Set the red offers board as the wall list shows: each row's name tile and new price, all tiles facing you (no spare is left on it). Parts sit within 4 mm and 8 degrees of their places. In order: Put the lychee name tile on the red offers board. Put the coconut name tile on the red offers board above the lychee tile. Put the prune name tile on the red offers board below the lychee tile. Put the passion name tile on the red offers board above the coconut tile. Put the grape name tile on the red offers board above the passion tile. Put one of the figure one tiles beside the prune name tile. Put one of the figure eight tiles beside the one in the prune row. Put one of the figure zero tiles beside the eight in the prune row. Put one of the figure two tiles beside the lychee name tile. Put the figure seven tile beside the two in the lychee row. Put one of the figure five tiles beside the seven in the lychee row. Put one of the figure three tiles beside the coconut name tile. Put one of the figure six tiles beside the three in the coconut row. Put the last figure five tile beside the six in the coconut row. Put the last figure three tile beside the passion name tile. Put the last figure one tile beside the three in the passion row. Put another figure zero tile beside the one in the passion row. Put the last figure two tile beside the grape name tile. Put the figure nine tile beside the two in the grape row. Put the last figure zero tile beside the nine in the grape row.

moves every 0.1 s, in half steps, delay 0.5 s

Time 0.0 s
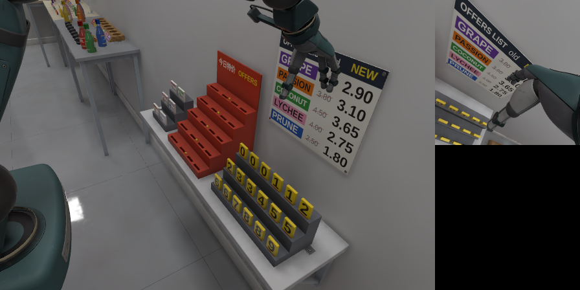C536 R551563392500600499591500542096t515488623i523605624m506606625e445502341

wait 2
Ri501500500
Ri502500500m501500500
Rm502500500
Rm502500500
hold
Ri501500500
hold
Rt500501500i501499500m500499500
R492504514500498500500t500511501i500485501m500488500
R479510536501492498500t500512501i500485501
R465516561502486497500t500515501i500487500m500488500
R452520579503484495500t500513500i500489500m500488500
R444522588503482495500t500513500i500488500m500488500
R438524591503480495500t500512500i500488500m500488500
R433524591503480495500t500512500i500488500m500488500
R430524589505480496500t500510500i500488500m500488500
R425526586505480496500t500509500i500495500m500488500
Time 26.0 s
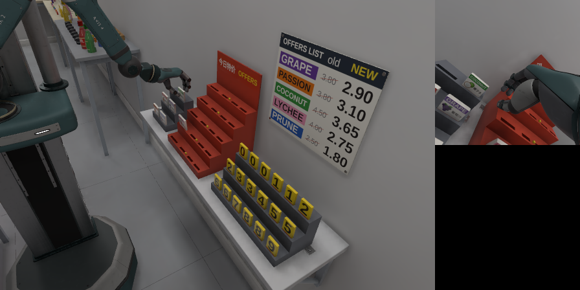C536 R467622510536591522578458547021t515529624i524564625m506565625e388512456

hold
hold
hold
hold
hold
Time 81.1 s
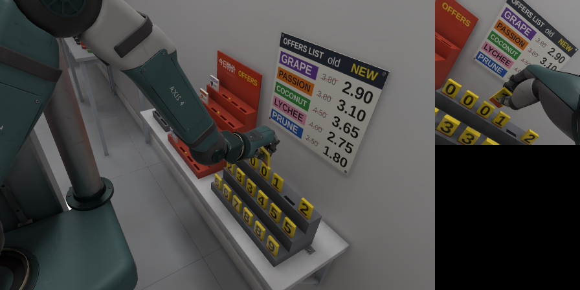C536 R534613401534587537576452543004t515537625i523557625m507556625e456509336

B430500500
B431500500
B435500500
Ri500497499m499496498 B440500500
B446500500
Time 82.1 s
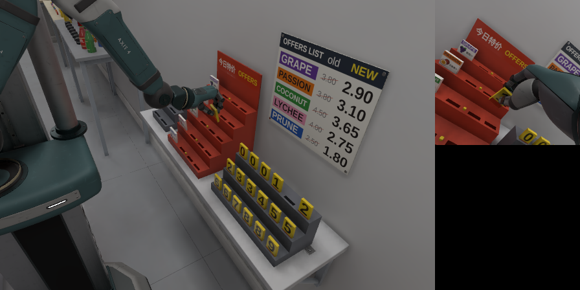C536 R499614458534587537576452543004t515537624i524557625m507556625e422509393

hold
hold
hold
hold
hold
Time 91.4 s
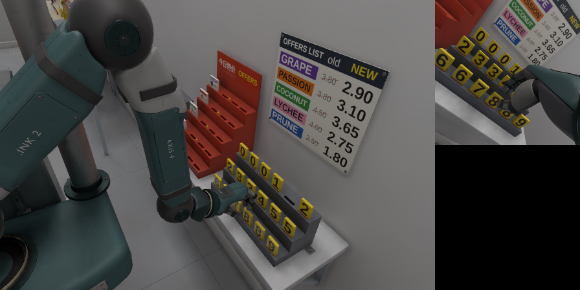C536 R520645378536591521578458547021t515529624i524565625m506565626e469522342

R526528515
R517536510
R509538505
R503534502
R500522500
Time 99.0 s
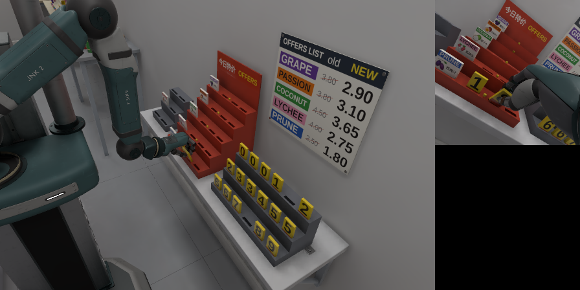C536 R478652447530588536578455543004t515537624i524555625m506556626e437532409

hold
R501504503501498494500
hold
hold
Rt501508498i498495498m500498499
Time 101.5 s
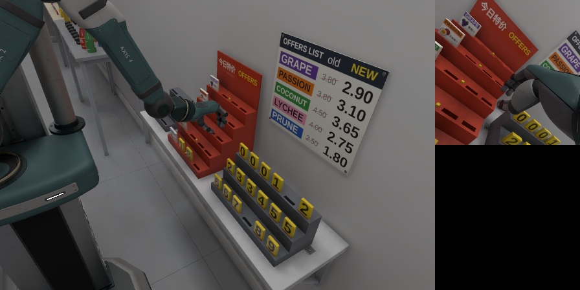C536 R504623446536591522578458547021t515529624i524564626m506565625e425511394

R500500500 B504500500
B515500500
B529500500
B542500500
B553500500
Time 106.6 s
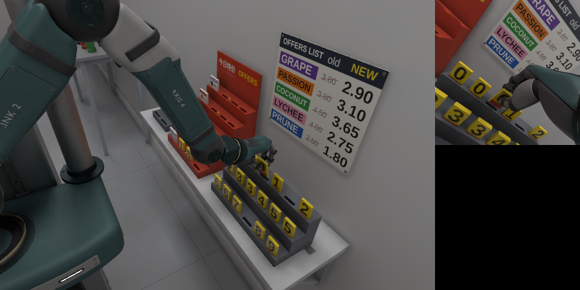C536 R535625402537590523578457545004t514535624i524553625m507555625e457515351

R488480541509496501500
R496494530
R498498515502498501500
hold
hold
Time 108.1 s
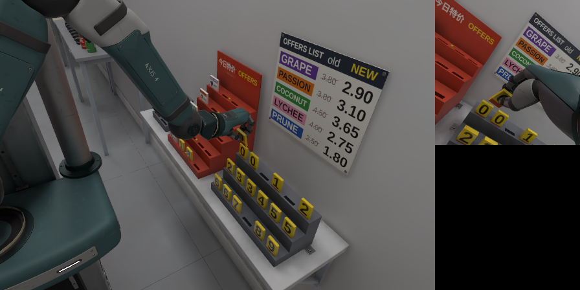C536 R520613423534587537576452543004t514535624i524554625m507555625e444509356

Rt503511496i499496499 B459500500
B472500500
B488500500
hold
hold
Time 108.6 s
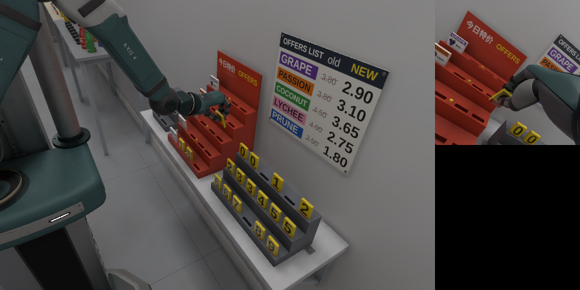C536 R504613449534587537576452543004t514535624i524554625m507555625e429509382

R493512489 B499500500
R482528483
R472548468501502498500
R466564455501502498500
R459578446499502497500t501510497i499494498
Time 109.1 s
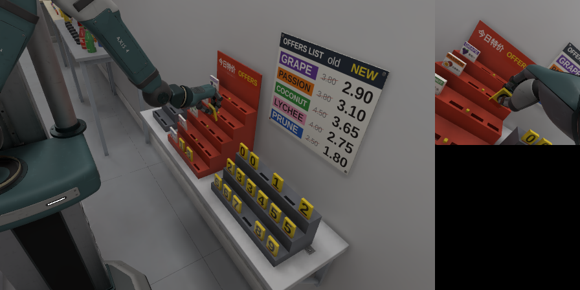C536 R500613457534587537576452543004t516536624i524555626m507555625e422509392

R455582446499502497500
R456584444499504497500
R460582449
R477576468
R493564489
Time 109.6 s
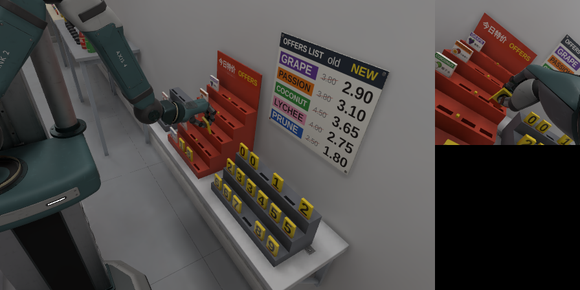C536 R494624449535586536576451542004t516536624i524555626m507555625e426512394

R501544498500500500500
R499524497
R498512496
R495508497
R495506497
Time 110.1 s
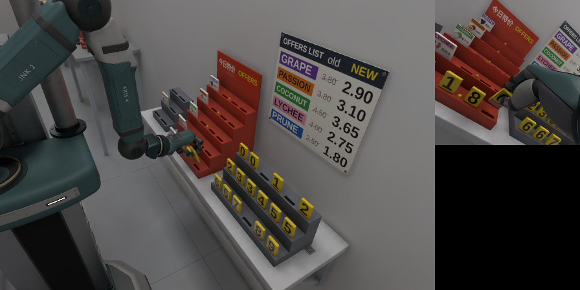C536 R485645438538586535577450540004t516535624i524554626m507555625e437525400

R493504496
R491502495
R493502496498500499500
R499500497495500504500
R505500499493502512500
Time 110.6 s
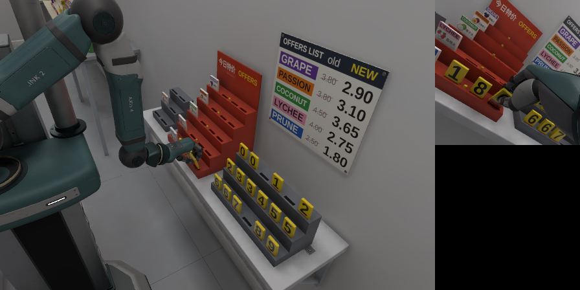C536 R484651438538586535577450540004t516535624i524554626m507555625e441532403

R510498499492502518500
R512498500489502519500
R511502504485502521500
R510504506485500521500
R508504509489496507500
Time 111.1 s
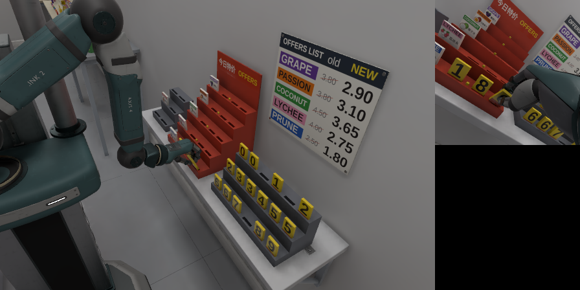C536 R483652437536587533578452541004t515535624i524554625m507555625e441532403

R504508509493492492500
R502512508498490480500
R500514507499490478500t500511497i499496499m499496498
R499508506502494485500
R498502503501498494500
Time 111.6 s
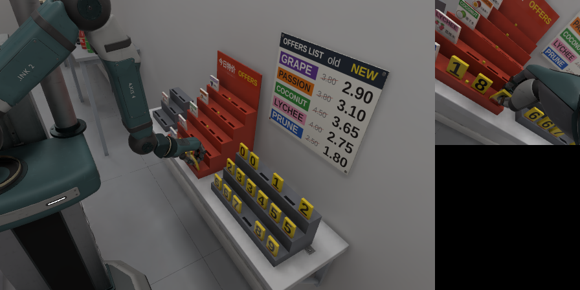C536 R485652437521595523585471545004t515535624i524554625m507555625e437525399

hold
hold
Rt500508498m500497499
R500500500t500503499i500498499m500499499
R498500499t500499500i500501500m500501500
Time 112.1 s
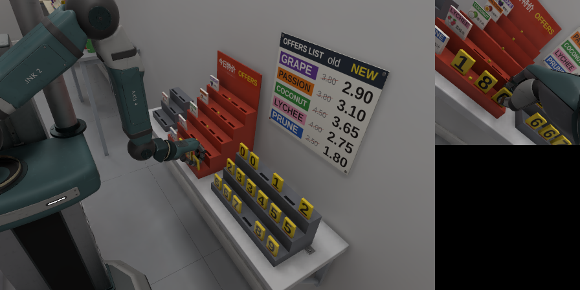C536 R486655439532592524576461551004t515536624i524555626m506555625e440530402

R498498499t500497500i500504500m500503500
R498486499t500495500i500505500m500505500
R498472499t500492500i499511499m500508500
R498460499t500496500i500507499
R499454497
R505444491501502498500
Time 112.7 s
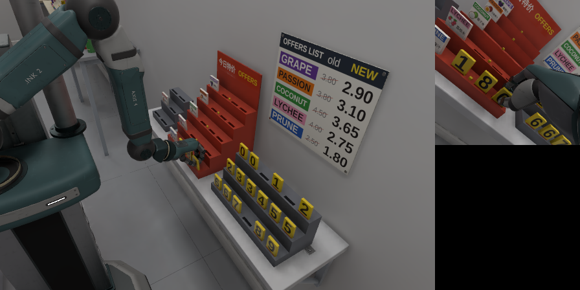C536 R486655439532592523576461551006t515535624i524556626m506555625e440530402

R514436485500504496500
R537442484500506496500i500499500
R556454491499508497500
R556472495499506497500
R540484498499504497500
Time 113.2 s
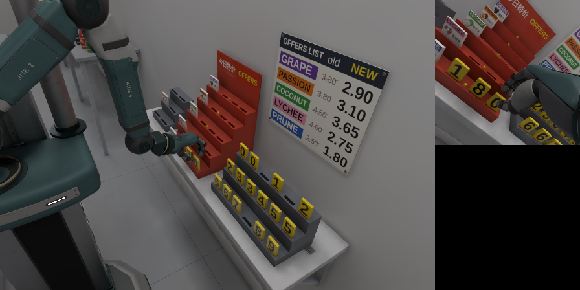C536 R486647439532592523576461551021t515528624i524565625m506564625e436523399

R523492497
hold
hold
hold
B502500500
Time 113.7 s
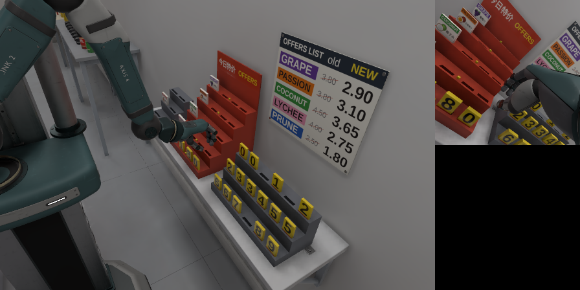C536 R495634436535591522578458547021t515529624i524564625m506564625e431515392

B511500500
B526500500
B540500500
B546500500
B541500500
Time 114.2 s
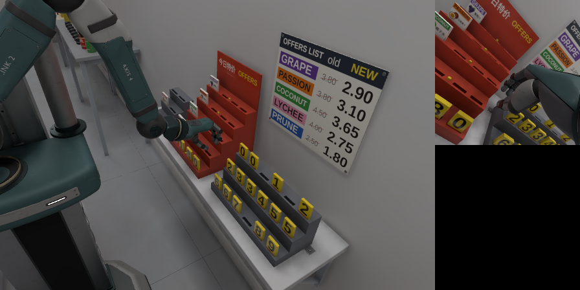C536 R498633436536591522578458547021t515529624i524564625m506564625e432515392

B527500500
hold
hold
hold
hold
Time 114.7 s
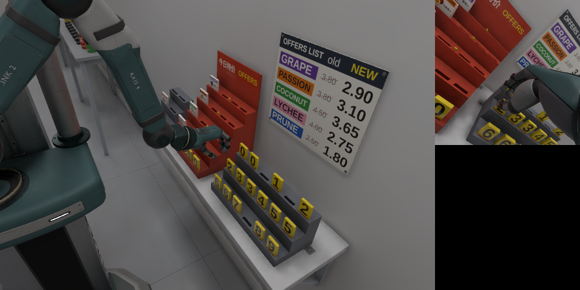C536 R506633423536591522578458546021t515529624i524564625m506564625e439515379

hold
hold
hold
hold
R514506508
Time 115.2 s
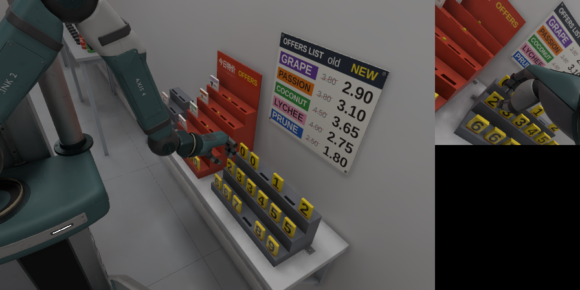C536 R509633418536591521578458547021t515529624i524564625m506564625e443515374

R525514517
R527526518
R518536513
R508540507
R502536501
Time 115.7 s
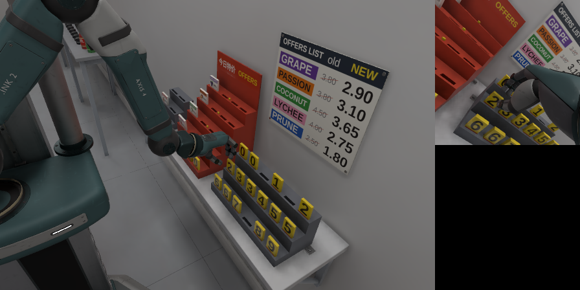C536 R509633418536591522578458547021t515529624i524564625m506564625e443515374

R500522500
hold
hold
hold
hold
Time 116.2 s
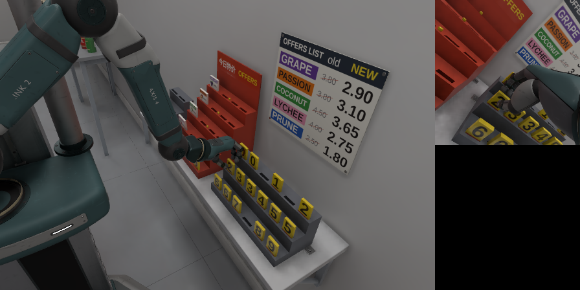C536 R514641421536591522578458547020t515529624i524564625m506564625e448522377

Rt500505500i500496500m500496500
hold
Rt500505500i500496500m500496500
Rt500505500i500495500m500496500
Rt500504500m500496500
Rt500505500i500495500m500496500
Rt499500500i500498500m500495500
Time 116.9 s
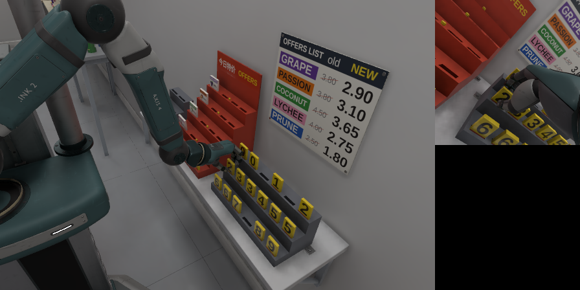C536 R514643421536591522578458547019t515529624i524564625m506564625e450524378

Rt500504498i499498499m500499499
Rt500508497i499497498m500498498
Rt501513496i499496498m500498498
R500496500t501511497
R498484499i499496499m500496499
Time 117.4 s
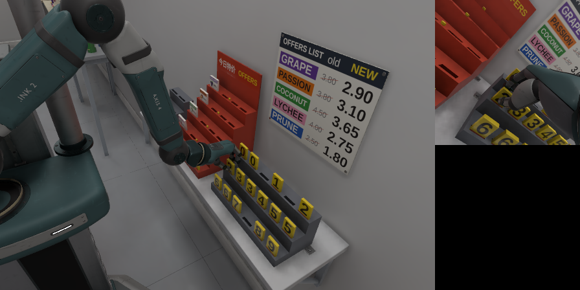C536 R514643421536591522578458547007t515535625i524558626m506558625e450524378

R497472498t501509497m499496498
R488468493503500499500
R478468490504502500500
R463466497509500501500
R452462511512498500500
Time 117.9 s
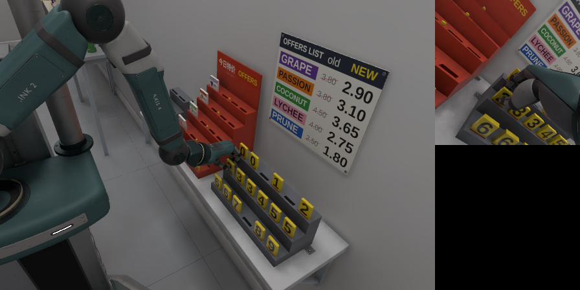C536 R514643421536591522578458547005t515537624i524557625m507557625e450524378

R452454535513496501500
R461448551515494502500
R474460552513494501500
R488478544509494501500
R497492526
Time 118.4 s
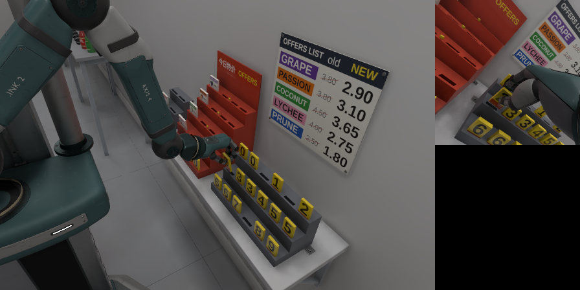C536 R510635420536590525578456545004t515537624i524557625m506557624e444518375

R498498511
R499500502502500501500t501510497i499495498m500497499
hold
hold
B499500500
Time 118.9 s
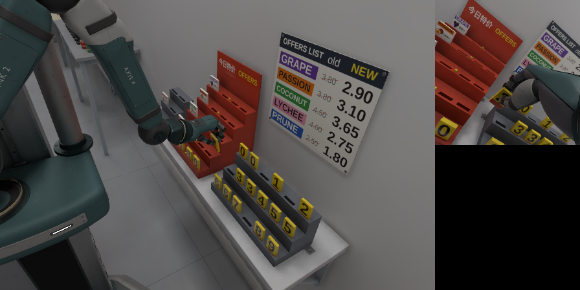C536 R501625431534587536576452543004t515537624i524557625m506557624e436512376

B491500500
B477500500
B462500500
B450500500
B444500500
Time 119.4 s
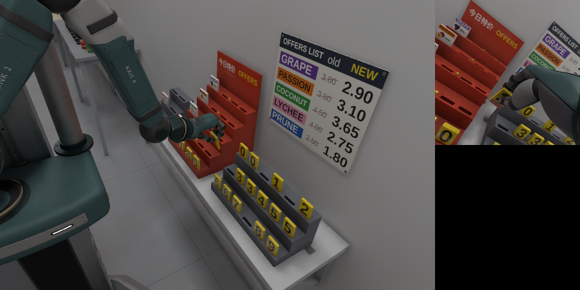C536 R501625432534587537576452543004t515537624i524556625m506557624e436512377

B444500500
B451500500
B463500500
B478500500
hold
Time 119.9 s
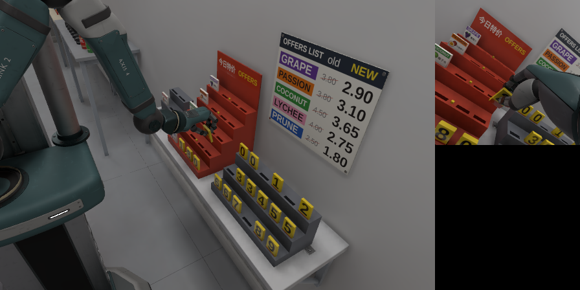C536 R494625444534587537576452543004t515537624i524556625m506557624e429512389

hold
hold
hold
hold
hold
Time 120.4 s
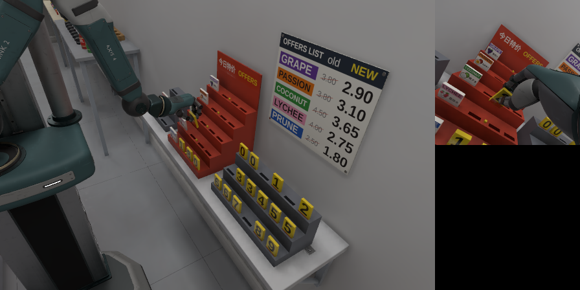C536 R482625464534587537576452543004t515537624i524556625m506557624e417512408

hold
R493502512501498498500
R487508522502494497500
R484530523504494493500
R487550518507496492500
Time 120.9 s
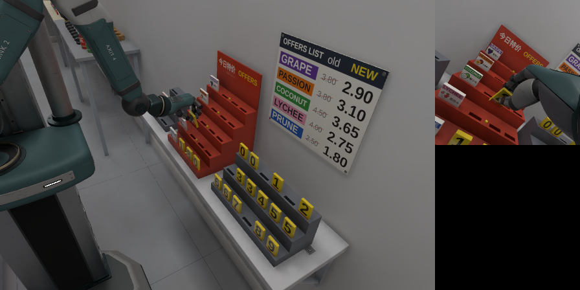C536 R482625464534587537576452543004t515537624i524556625m506557624e417512408

R494558510507498492500
R497552505504498493500
R496538500
R497522498
R497512498
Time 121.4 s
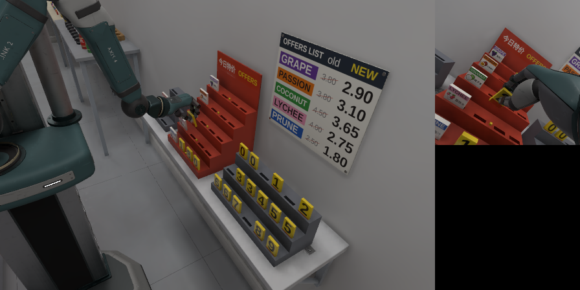C536 R480627467535585539574449544004t515537624i524556625m506557624e419515411

R497508498
R495506497
R493504496
R491502495
R493502496
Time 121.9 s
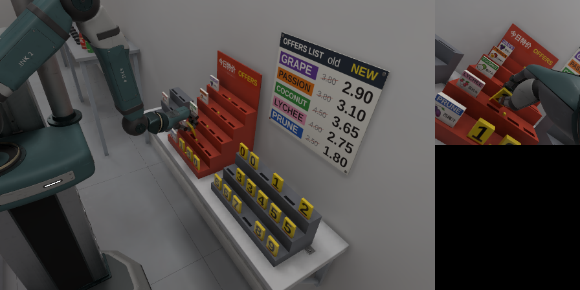C536 R479639468538582542571445544004t515537624i524556625m506557624e426526418

R499500497494500506500
R505500499490502513500
R510498499490502517500
R509498501489502519500
R511500504486502520500
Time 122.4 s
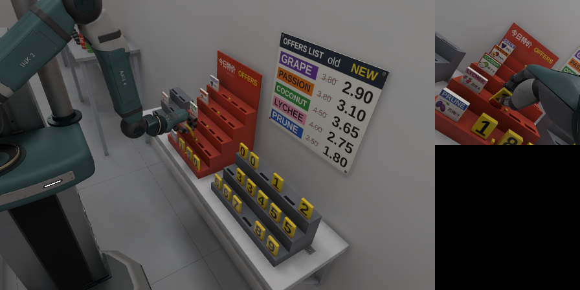C536 R478640467538582542571445544004t515537624i524556625m506557624e427527419

R512502507483500520500
R510506510484496512500
R507508511488492500500
R504512509495490488500
R500512507499492481500
